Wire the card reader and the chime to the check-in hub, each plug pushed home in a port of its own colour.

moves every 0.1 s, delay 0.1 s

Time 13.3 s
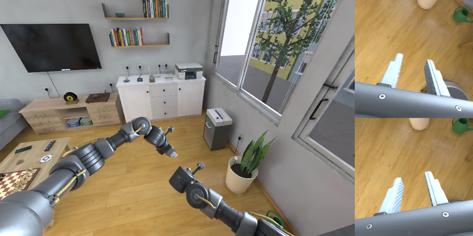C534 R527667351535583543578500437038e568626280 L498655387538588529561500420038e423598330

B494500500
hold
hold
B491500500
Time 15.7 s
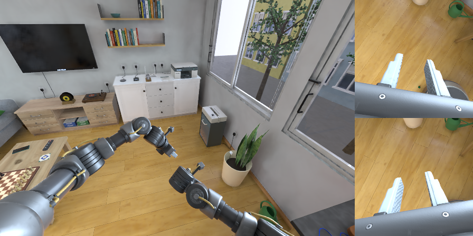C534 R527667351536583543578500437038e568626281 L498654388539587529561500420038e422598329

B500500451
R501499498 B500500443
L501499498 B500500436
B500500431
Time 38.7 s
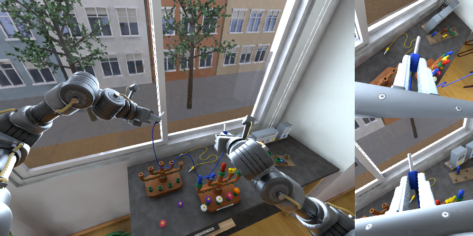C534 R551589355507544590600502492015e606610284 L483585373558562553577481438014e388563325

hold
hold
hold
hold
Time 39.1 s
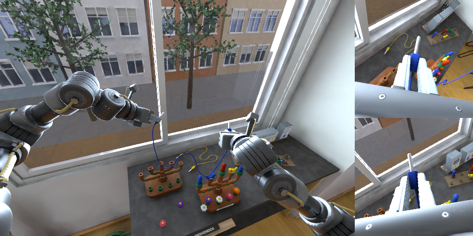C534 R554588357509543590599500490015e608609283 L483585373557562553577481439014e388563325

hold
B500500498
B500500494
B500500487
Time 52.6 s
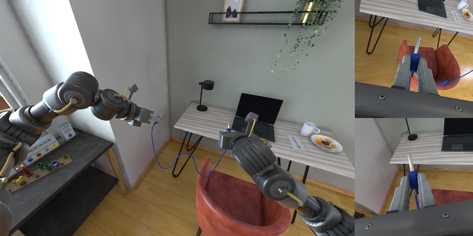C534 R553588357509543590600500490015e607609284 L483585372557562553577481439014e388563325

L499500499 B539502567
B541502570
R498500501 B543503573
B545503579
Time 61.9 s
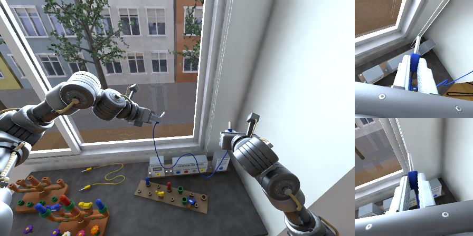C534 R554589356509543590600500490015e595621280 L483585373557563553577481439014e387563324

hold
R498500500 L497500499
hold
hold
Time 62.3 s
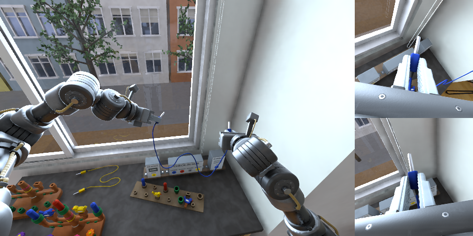C534 R554589357509543590600500490015e596620279 L483585372557562553577481439014e388563326

L501499500
hold
hold
hold
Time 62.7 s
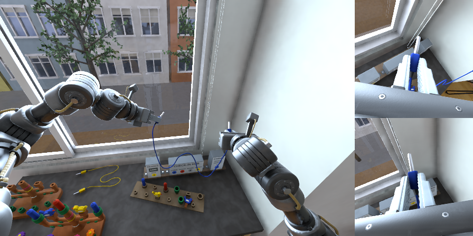C534 R554589357509543590600500490015e596620279 L483585373557562553577481439014e388563325

hold
hold
R500503500e500503500 L500503500e500503500
R501509500e500509500 L500509500e500509500
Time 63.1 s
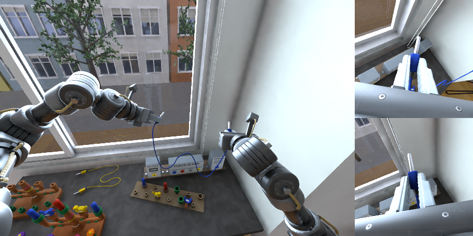C534 R554589357509543590600500490015e596620279 L483585373557562553577481439014e388563325

R501515500e500516500 L500515500e500516500
R500520500e500520500 L500520500e500520500
R499525500e503522499 L500525500e500524500
R500528500e505523498 L500528500e499526499
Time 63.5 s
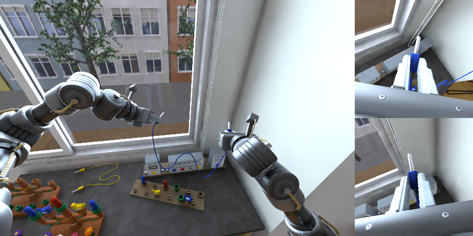C534 R554589357509543590600500490015e596619279 L483585373557562553577481439014e388562325

R501525500e502523499 L500526499e499525499
R500524499e500523499 L500524499e500524500
R500521499e499522500 L500521500e500521500
R500522499e500522500 L500522500e500522500
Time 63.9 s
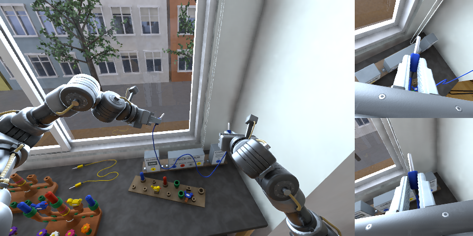C534 R554591356509543590600500490015e597619278 L483587372557562553577481439014e388563325

R500522500e500522500 L500521500e500522500
R500522500e499522500 L500521500e500522500
R500521500e500522500 L500521500e500521500
R500521500e499522500 L500521500e500521500
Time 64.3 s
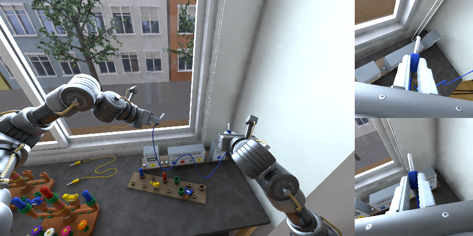C534 R554591357509543590600500490015e597619278 L483587373557562553577481439014e388563325

R500521500e500522500 L500521499e500522500
R500521500e500521500 L500521500e500521500
R500519500e500520501 L500519500e500520500
R501521499e500521500 L500520500e500521500
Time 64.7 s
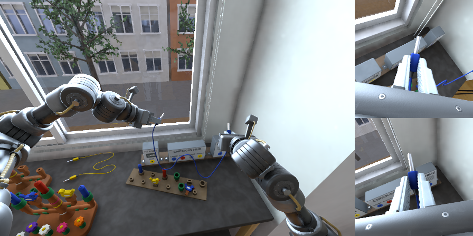C534 R554591357509543590600500490015e597620278 L483587373557562553577481439014e388563325

R500521499e499522500 L500521499e500521500
R500520500e500521500 L500521499e500521500
R500517500e498520502 L500518500e501519501
R500513500e495519503 L500513500e501515501
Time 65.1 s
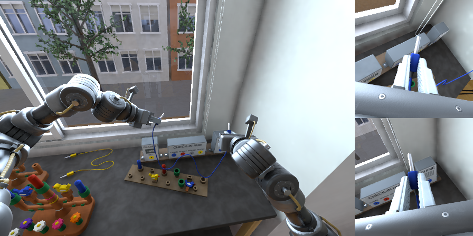C534 R554590357509543590600500490015e597620278 L483587372557562553577481439014e388563325

R500507500e496512502
hold
hold
hold
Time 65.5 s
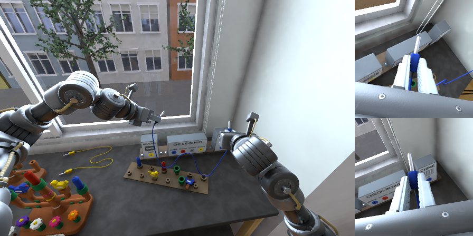C534 R554589357509543590600500490015e596620279 L483585372557562553577481439014e388563325

hold
L500501500
hold
R500501501 L501502500
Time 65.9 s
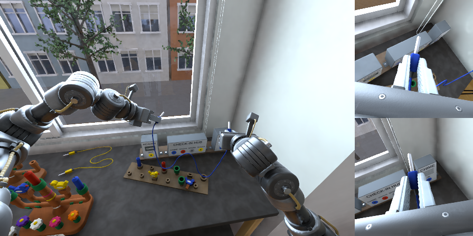C534 R554589357509543590600500490015e596620279 L483585372557562553577481439014e388563325

R501506506498500499500 L504506502499498501500
R503514513495499499500 L507512504497496502500e511493507
R505525521492499498500 L511520507495492503500e517488512
R508533526490498497500e479512495 L513528507493490505500e523484515
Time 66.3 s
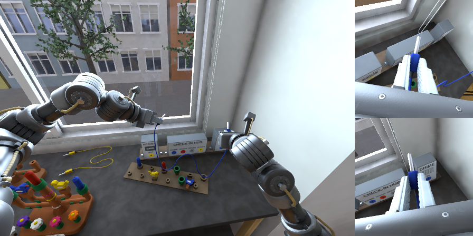C534 R555593360509547588600499491015e594622279 L485588374554565554580481443014e390563327

R509538528489498497500 L514535506492488506500e530483517
R510540526487497497500 L514538504492486506500e534483518
R511542522487497496500 L512541501492485506500e537486517
R511542519486497496500 L511542500492485506500e540486516
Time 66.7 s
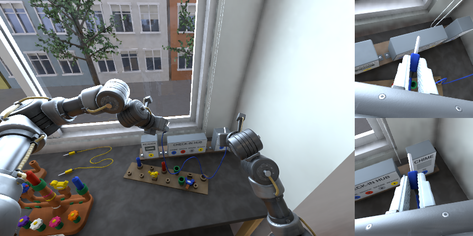C534 R558608371508561579600493495015e584626277 L490603376539574554590482460014e401556333

R513542517486497497500 L511544499493485506500e543487515
R512543513486497497500e486497506 L510546497493485507500e545490513
R512542511487497497500e493494509 L509546496494485507500e548495511
R512543510487496498500e497493511 L508548496494485507500e550501509
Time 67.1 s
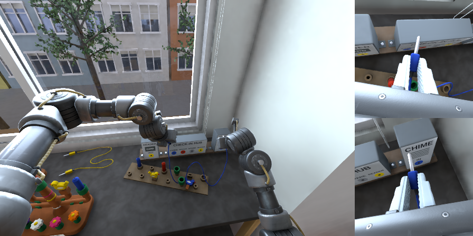C534 R563626378509574566599487501015e577626278 L495621375521583552597487482014e418551339

R512541510487496499500e500489511 L509548496495485506500e550507506
R511540508487496498500e505487512 L508548496495486506500e550511504
R511537508488496498500e503492508 L508547497496487505500e546518501
R509534507490496499500e508485513 L508542499497488505500
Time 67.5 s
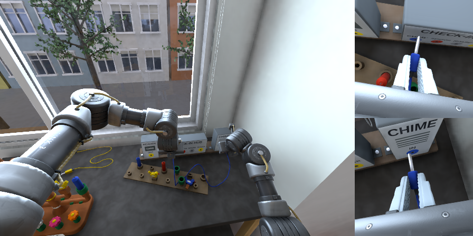C534 R568643382507585552599486509015e577622283 L498641374503587549600495503014e439554342

R506526506493498499500e511485513 L506532499498491504500
R505516504495499499500e509487510 L503521499499494503500
Re502495505 L501510499
R500500500
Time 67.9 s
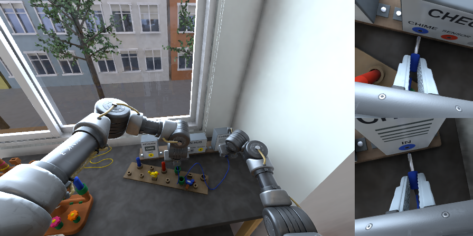C534 R570652384507590543598486514015e580617287 L500653374493588546599501515014e451561341

hold
hold
L501500500
hold
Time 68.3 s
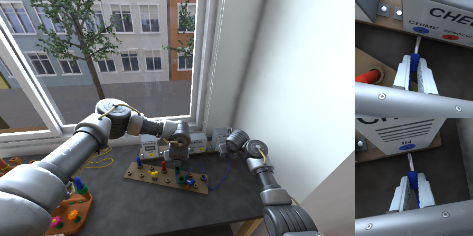C534 R570652384507590544598486514015e580616288 L500653374493588546599501515014e452562341

hold
L500500504
L500500508
L500500509
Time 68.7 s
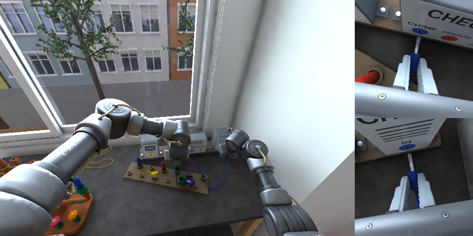C534 R570652384507590544598486514015e580616288 L500653375493588546599500515014e452562341

L499500507
L499499506
L499499509
L498501513
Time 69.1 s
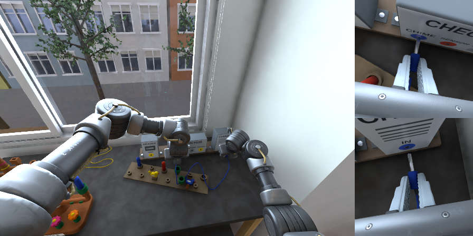C534 R570652384507590544598486514015e580616289 L500652378492588546599501515014e452562342

L498501514501500499500
L498501514502500500500
L497502515502500500500
L497501516502500500500
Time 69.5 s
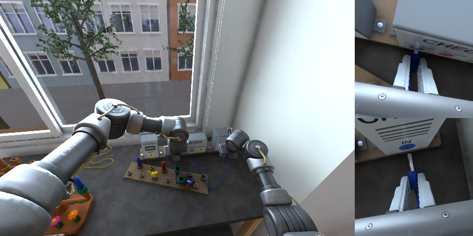C534 R570652384507590544598486514015e580616289 L499652382492588547599500515014e452562342

L497501518
L497501515
hold
hold
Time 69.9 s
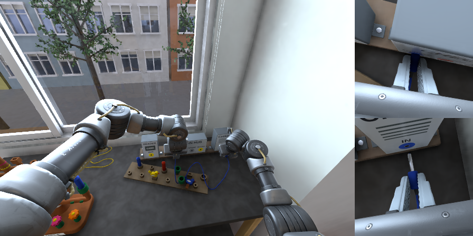C534 R570651385507590544598486514015e580616290 L499652385493588546599500514014e452562343

hold
R500502503499498500500 L498501510
R500501503499497500500 L498501507502499500500
R499501506 L498501505501500500500
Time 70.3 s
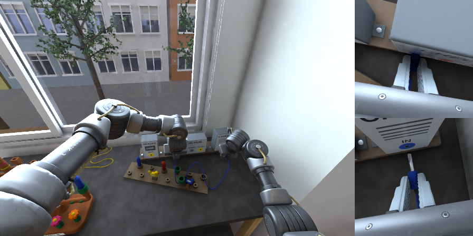C534 R570652385506590544598486515015e580616289 L499652385493588546599500514014e451562342

R499501508 L499501502
R499500508
R499500508
R499500507 L499501502500500500500
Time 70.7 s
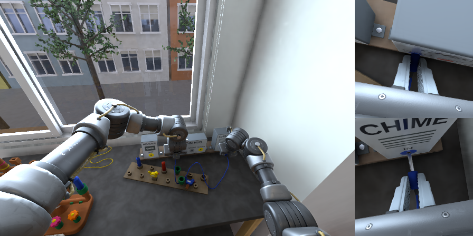C534 R570652387506590543598486516015e581614290 L499652384493588546599500514014e451562342

R499500508
R498500510501500500500
R498500512
R497500513502500501500
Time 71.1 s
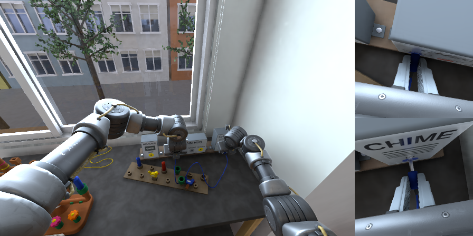C534 R569652390506590543598486516015e580611293 L499652384493588546599500514014e451562342

R497499514503499501500
R497499514
R497499514e500485509
R497499511e501488507
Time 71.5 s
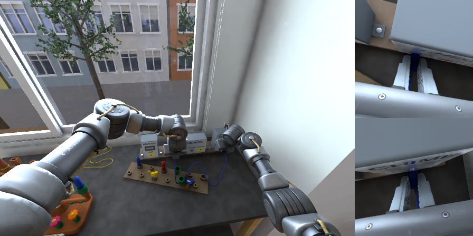C534 R569652395505589545598486517015e580606296 L498652385493588546599500514014e451562342

hold
hold
L499501502
hold
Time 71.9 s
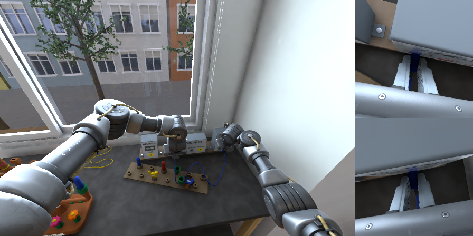C534 R568652395505590544598486516014e580604298 L498653385493588546599500514014e451562342

R498499507 L499501501
R499499505502500500500
R500499501501500500500 L500501501
R501500499500500500500 L500501500
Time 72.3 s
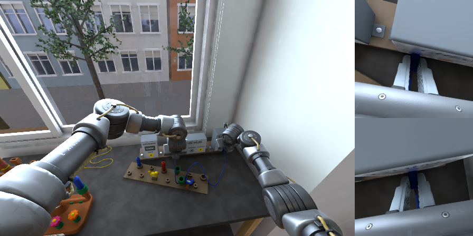C534 R568652394506590544598486516014e580604297 L498652384493588546599500514014e451562342

R501500498
hold
R500500498
R501500498 L500501500
hold
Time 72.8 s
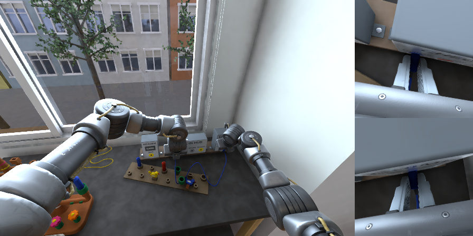C534 R569652394506590544598486516014e581605296 L499652384493588546599500514014e451562341

R501500498499500500516
L500501499499500500500
R500500499 L501501497
R499500501 L500501497
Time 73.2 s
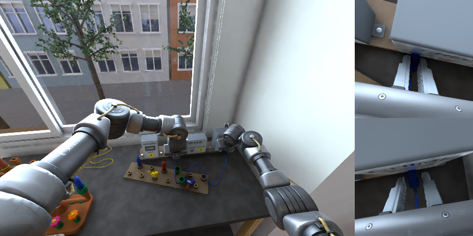C534 R569652394505590543598486516030e581605296 L499652384493588546599500514014e451562341

hold
hold
R500499499
hold
hold
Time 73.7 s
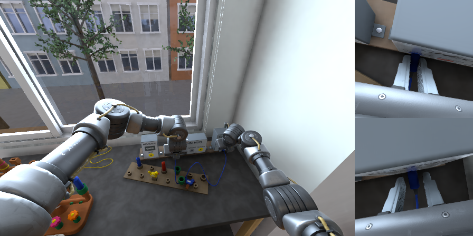C534 R569652394506590543598486516030e581604297 L499652384493588547599500514014e451562341

hold
L500501499499500500516
L500501500
hold
L500500501
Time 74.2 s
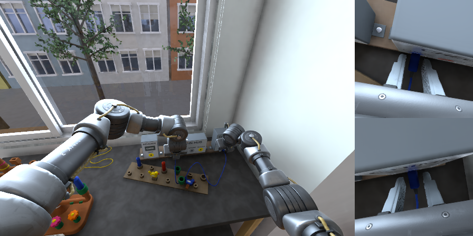C534 R569652394506590543598486516030e581604297 L499653384493588546599501514030e451562342

hold
hold
hold
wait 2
R499491496 L499491496
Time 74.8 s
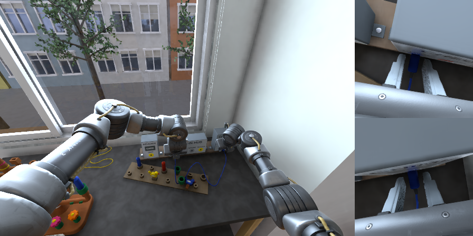C534 R569652394506590543598486516030e581604297 L499653384493589546599501514030e451562341

R498481492501500500500 L497481491
R499470487504501499500 L487470485e484477502
R500463483507503499500 L476466480e477465502
R502461479510505499500e495527480 L462470480e466463500
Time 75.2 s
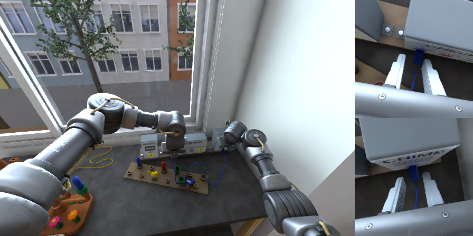C534 R568643390506588546598485515030e580607294 L495644380493588546599500514030e448557342

R503461476513506500500 L453478482e460463497
R505465474514506500500 L446486486499497500500e455475495
R507465472515506500500 L444489490499493499500e452484493
R508467470515506500500 L443493493499487497500e450491491
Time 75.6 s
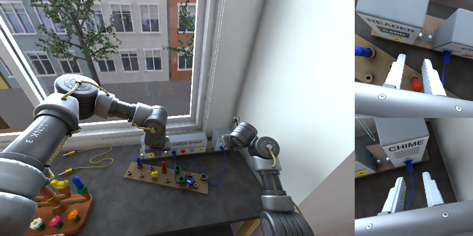C534 R570627380511579561598483504030e578619286 L476635373492589546599500517030e433543341

R508468468515506500500 L442496495499480495500
R508469468514506500500 L443498497499476494500
R508472469514505500500 L443500499499475494500
R507477474511504501500 L443501501500474495500
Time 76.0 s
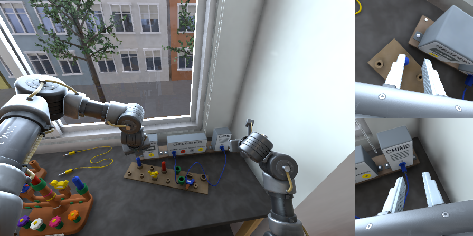C534 R573615367516564575598484493030e579628276 L453634372487590542590493543030e413542337

R506483480508503501500 L442502502500474495500
R503490489 L442503504501474495500e465502483
R501497496 L443504505501474496500
L443504507502474496500
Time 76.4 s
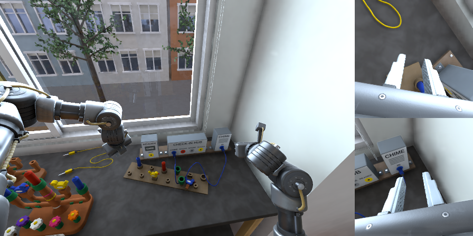C534 R575609360518557580598486488030e579633270 L429635373479591536567487573030e396543330

L443506508502474496500
L444507509503474497500
L443507511504474498500
L444508512504474498500
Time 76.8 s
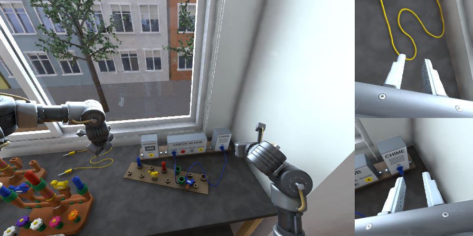C534 R575609360518557580598486488030e579632270 L406638376472591530535481592030e385546323

L445508513505474498500
L447509514505474498500
L447510514505474499500
L446511516506474499500
